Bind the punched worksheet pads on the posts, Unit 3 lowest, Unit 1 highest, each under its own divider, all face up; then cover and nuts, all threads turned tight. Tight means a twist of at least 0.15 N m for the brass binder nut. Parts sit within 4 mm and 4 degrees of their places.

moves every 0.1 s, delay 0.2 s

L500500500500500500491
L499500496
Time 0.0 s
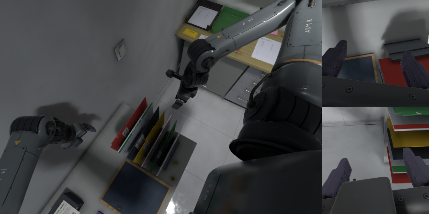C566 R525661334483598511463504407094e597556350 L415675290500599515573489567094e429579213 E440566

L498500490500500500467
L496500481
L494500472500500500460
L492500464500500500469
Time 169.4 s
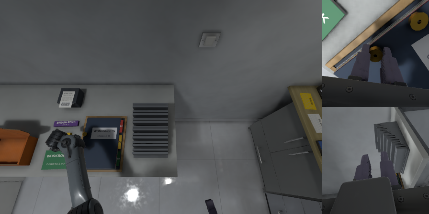C565 R552691228475503597510599500020e604622160 L387719288500600500577500564022e438650219 E500566

hold
hold
hold
L500501500
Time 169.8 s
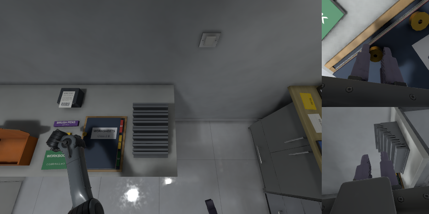C565 R552691228475503597510599500020e604622160 L388720288500600500577500564022e438650220 E500566

L500503500500503500500
L501503500500523500500
L501501500500543500500
L501501500500553500500
L501501500500555500500
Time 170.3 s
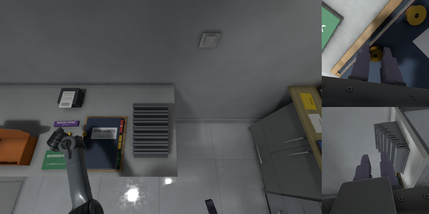C565 R552691228475503597510599500020e604622160 L388720288500600500590500544022e439650219 E500566

L501501500500554500500
L502501500500554500500
L502501500500554500500
L502501500500554500500
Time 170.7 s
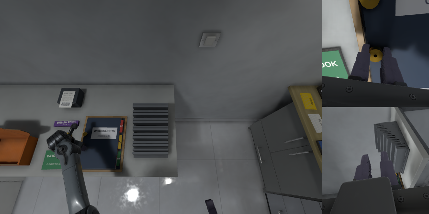C565 R552691228475503597510599500020e604622160 L388720288500600500593500463022e437650214 E500566

L502501500500554500500
L502501500500554499500
L502501500500554499500
L502501499500553500500e488500499
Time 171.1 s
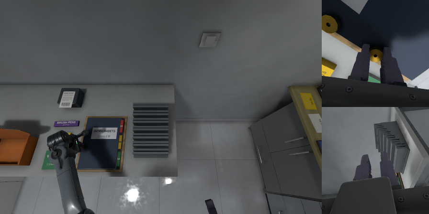C565 R552691228475503597510599500020e604622160 L388720288500600500535500406022e435650212 E500566

L502501499500553500500
L502501499500554500500
L502501499500554500500
L502501499500553500500
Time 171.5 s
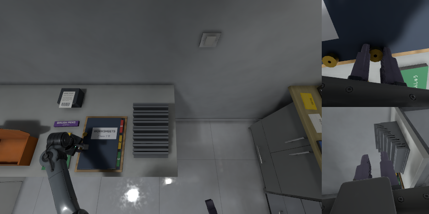C565 R552691228475503597510599500020e605621160 L388720288500600500464500407022e431650211 E500566

L502501499500553500500
L501501499500554500500
L501501499500554500500e471493502
L501501499500554500500
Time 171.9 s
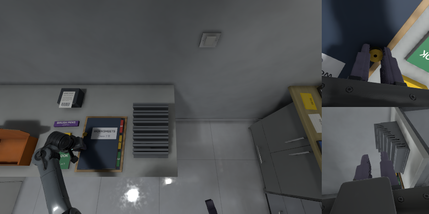C565 R552691228475503597510599500020e605621160 L388720288500600500404500473022e424649213 E500566

L501501499500554500500
L501501499500553500500
L501501499500553500500
L501502499500554501500
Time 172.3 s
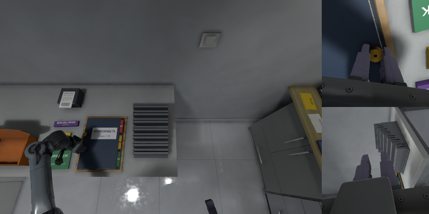C565 R552691228475503597510599500020e604622160 L388720288500600500411500545022e410646213 E500566

L501502499500554501500e473486500
L501502499500553500500
L501502500500553500500
L501502500500554500500e479486504
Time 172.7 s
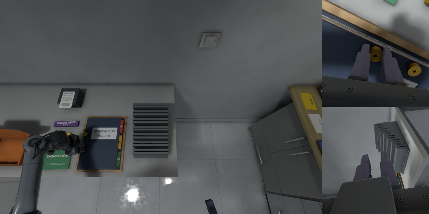C565 R552691228475503597510599500020e604622160 L388721288500600500473500596022e397639214 E500566

L501502500500554500500
L501502500500553500500
L501502500500553500500e484486505
L501502500500554500500
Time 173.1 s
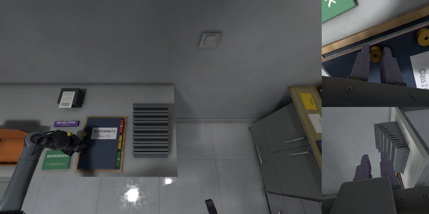C565 R552691228475503597510599500020e604621160 L388720288500600500561500579022e387633215 E500566

L501502500500554500500
L501502500500550500500e489489506
L501502500500531500500
hold
